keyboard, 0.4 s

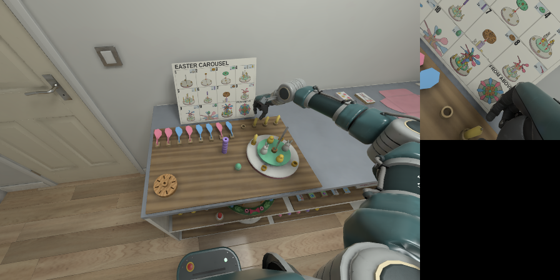R 234 520 567, 1 100 0, -40 0 92, 15, tips 15 26 124, 15 68 125, 6 43 74, -10 40 66, -21 40 59. Base. Camera 620, 0 79 62, 100 0 0

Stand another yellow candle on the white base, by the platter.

> a1 f10 w3 x1
